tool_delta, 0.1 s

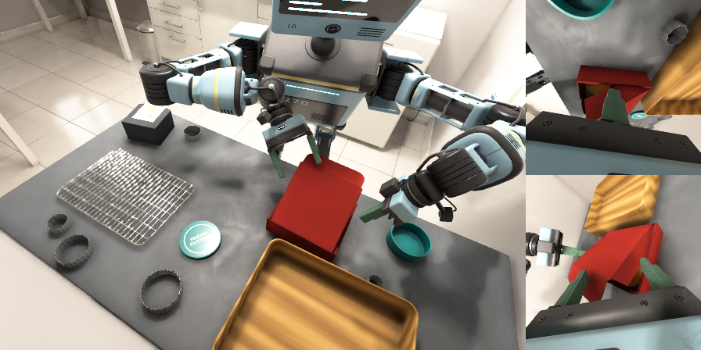R 123 494 470, 37 52 -77, -84 55 -3, 92. L 278 522 344, -45 89 11, -52 -16 -84, 0. Base. Camera 628, 4 75 66, 100 -6 0

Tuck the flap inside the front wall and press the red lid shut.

R500506493 L500500500 B500500500
